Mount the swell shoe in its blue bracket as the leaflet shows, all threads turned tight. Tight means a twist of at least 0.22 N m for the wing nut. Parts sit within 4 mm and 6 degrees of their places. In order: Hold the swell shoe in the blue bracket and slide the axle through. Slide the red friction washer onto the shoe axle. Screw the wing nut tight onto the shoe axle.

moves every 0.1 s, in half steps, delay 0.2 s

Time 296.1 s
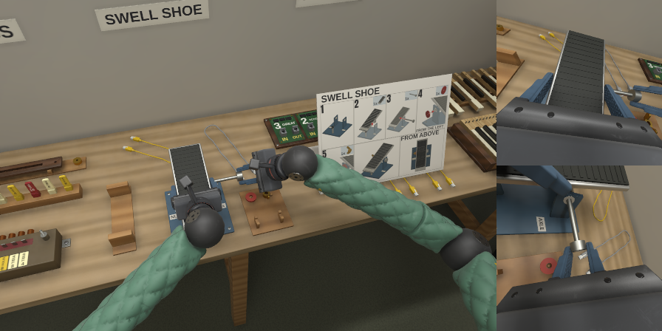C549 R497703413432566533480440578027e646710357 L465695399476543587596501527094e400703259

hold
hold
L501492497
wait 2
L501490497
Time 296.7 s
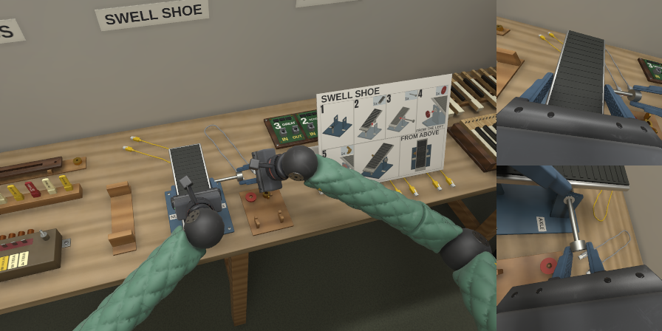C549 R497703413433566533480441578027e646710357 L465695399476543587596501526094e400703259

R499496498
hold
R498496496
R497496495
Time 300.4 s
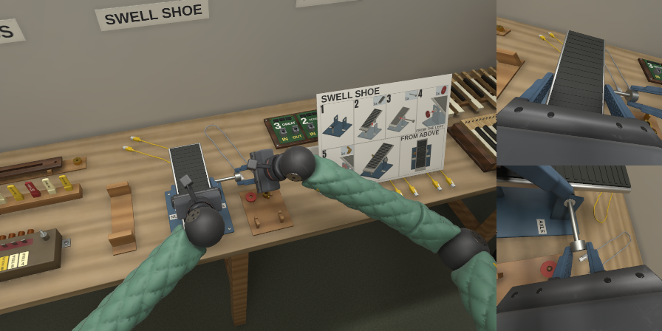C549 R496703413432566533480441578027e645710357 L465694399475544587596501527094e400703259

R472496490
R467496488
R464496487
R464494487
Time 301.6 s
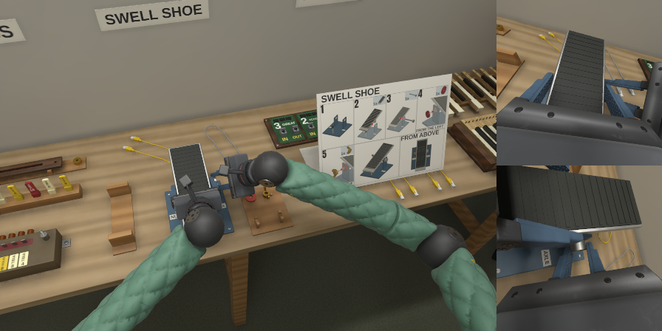C549 R478703408433566533479440577027e630709359 L465694399476544586596501527094e400703259

R498496496
hold
hold
hold
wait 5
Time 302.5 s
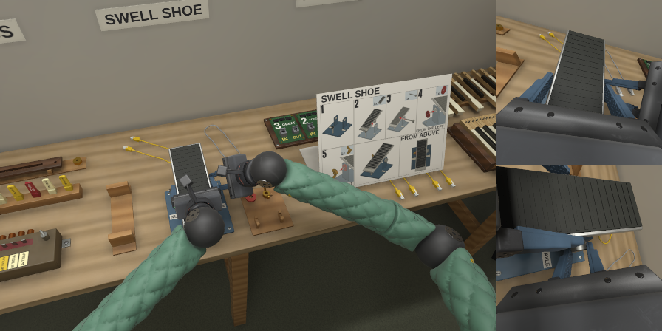C549 R478703408433566533479440577027e629709359 L465694399476544587596500527094e400703259

R504496498500500500500
hold
hold
hold
R504496498
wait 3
R504496498500500500516 L502496499500500500511
hold
hold
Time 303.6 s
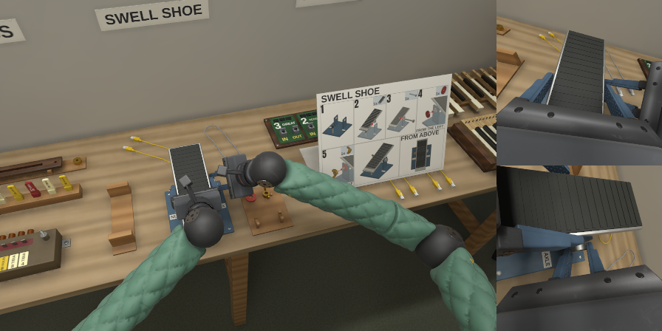C549 R478703408433566533479440577027e629709359 L465694399476544587596500527094e400703259

hold
R504496498 L502498499
R511490494499500503500 L503490496
R527478486 L507478492
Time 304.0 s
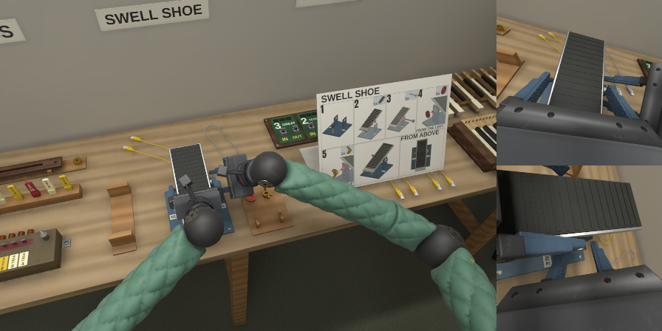C549 R478702408433567533479440577043e629709359 L465694399476544587596500527105e400703259

R555464471 L510458484
R579456461 L518444477500502500460
R597458456 L535440475496504500460
R600462455 L557450479493506499460
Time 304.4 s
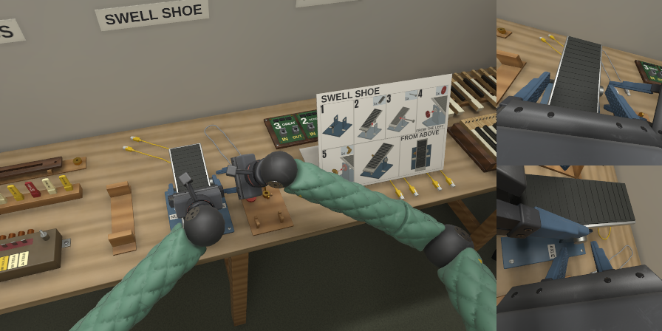C549 R485698404432566533480440577043e635708359 L466689397476544587596500527105e400702260

R602468454 L585476490488510499460e528484549
R602474454 L602504501486514498469e540496560
R604476453 L608530512485516497500e549508565
R606476452 L605546520485516497500e553520563
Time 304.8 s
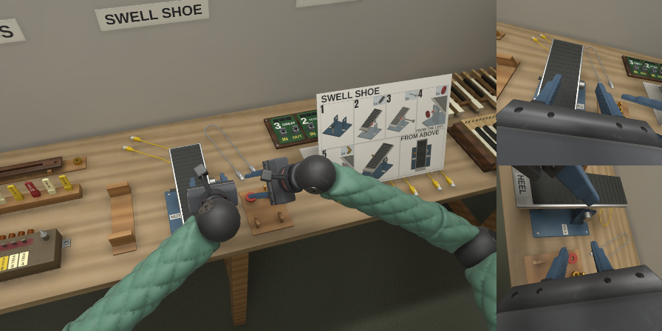C549 R506691395432566533480440577043e653707357 L479682394481549585598501521065e402697265

R604476453 L591558523485514497500e551526555
R606476452 L582564523487514498500e546530546
R602476454 L557550518490510498500
R593476454 L533534512495506498500
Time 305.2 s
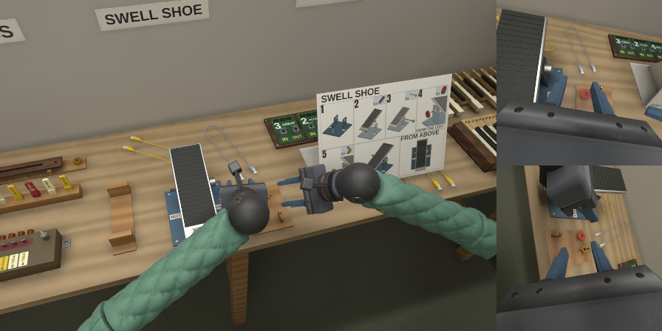C549 R527687386432566533480440577043e673706352 L499692399491559581599500510044e411699277

R569480464 L512514505
R543486478 L504504498499502498500
R517492489
hold
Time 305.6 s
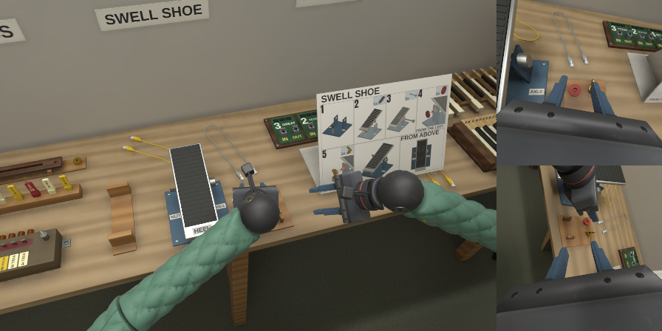C549 R544683378432566533480440577043e691703345 L506698401495561579600500507044e416702281

hold
hold
hold
hold
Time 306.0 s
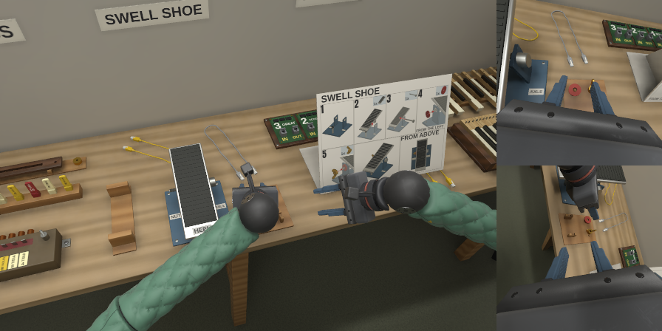C549 R546683377432566533479440578043e693703343 L506699401495562578600500506044e416702281

hold
hold
R496498497 L496496497
R494498497 L494496497
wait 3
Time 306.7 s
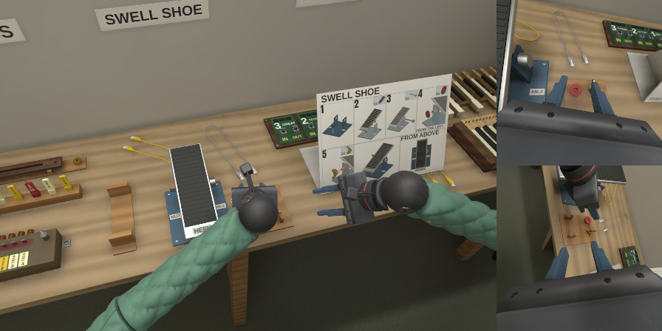C549 R545683377432566533479440578043e693703344 L505699401495562579600500506044e415702281

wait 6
L499508498
L500520500
L499538503
L500548504501500502500
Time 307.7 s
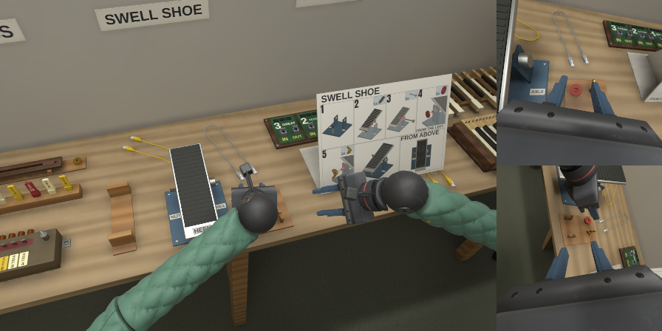C549 R545683377432566533479440578043e693703344 L505699401495562579600500506044e415702280

L500548509
L499540512
L498520510
L498510505
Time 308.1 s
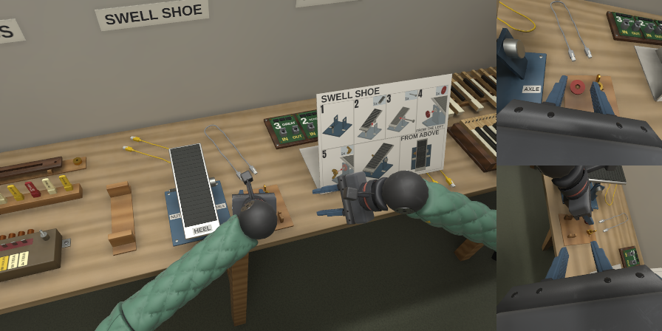C549 R545683377432566533479440578043e693703344 L505709402495562579600500506044e416708279

hold
hold
L499496498500500500460
L499496498500500500460
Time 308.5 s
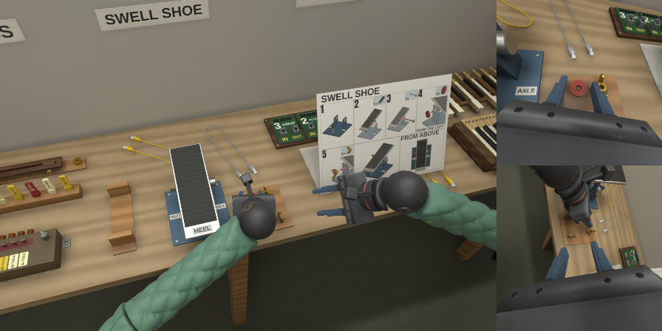C549 R545683377432566533479440578043e693703344 L505712404495562579600501506044e417709279

L499498498500500500460
L499498498500500500470
hold
hold
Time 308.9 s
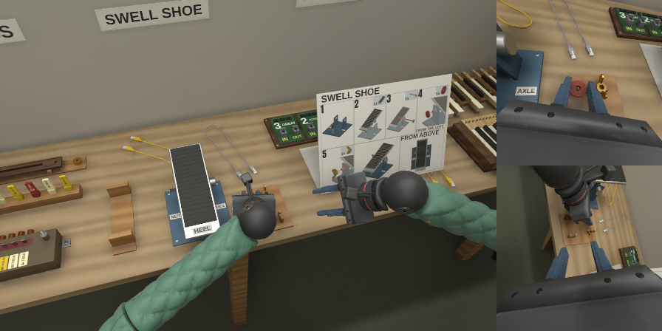C549 R545683377432566533479440578043e693703344 L505712404495562579600501506029e417709280

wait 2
L498490496499500498500
L498478496500498496500
L495458496499494489500e501488506
L493444495497490481500e502484508
L485432492493488474500
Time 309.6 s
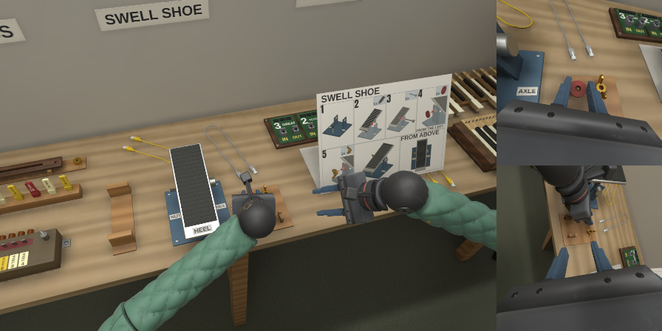C549 R545683377432566533479440578043e693703344 L505710404495562578600499507029e417709280

L478430491492486468500
L470432491491484466500
L463436490493482465500
L455440487493482465500
